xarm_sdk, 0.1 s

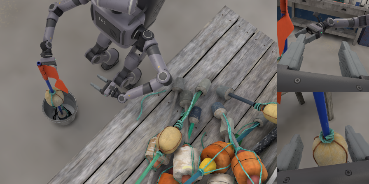R 596 -108 707, 58 73 -35, 78 -62 0, 75. L 448 189 850, 17 -98 3, -98 -17 0, 60. Camera 950 760 2450, -36 -18 -91, -66 74 11
right.set_servo_cartesian([595.6, -107.8, 707.0, 179.5, -69.6, 52.1])
right.set_gripper_position(679)
left.set_servo_cartesian([448.5, 189.1, 849.7, -8.7, -88.1, 108.7])
left.set_gripper_position(541)

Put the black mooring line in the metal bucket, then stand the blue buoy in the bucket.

right.set_servo_cartesian([572.2, -140.1, 693.9, 179.6, -69.7, 52.2])
left.set_servo_cartesian([448.5, 189.0, 850.1, -8.8, -88.2, 108.9])
